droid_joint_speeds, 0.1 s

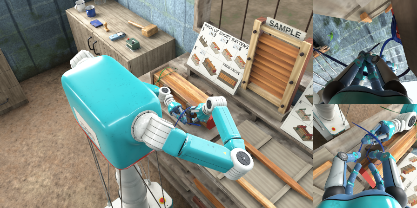R joints 41 52 -48 118 80 -68 45, 377 -128 1029, 1 55 -84, 96 24 17, 30, tips 0 -22 123, 22 0 123, 0 22 123, -21 0 123. L joints 31 21 -57 74 -50 47 5, 363 -56 940, -14 -98 -14, 95 -9 -28, 0, tips 0 3 124, 7 0 128, 0 -5 127, -7 0 128. Torso joints 591. Base. Camera -320 -792 2093, 40 58 -71, 79 -62 -6

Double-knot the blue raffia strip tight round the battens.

[0.72, -0.53, -0.39, -0.03, -0.32, -0.93, 1.31, 0.76, 0.000, 0.000, 0.000, 0.000, 0.000, 0.000, 0.000, 0.000, 0.000, 0.000, 0.000, 0.000, 0.00, 0.00, 0.00, 0.00, 0.00, 0.00, 0.00, 1.00, 0.000, 0.000, 0.000, 0.000, 0.000, 0.000, 0.000, 0.000, 0.000, 0.000, 0.000, 0.000, 0.000, 0.000, 0.000, 0.00]
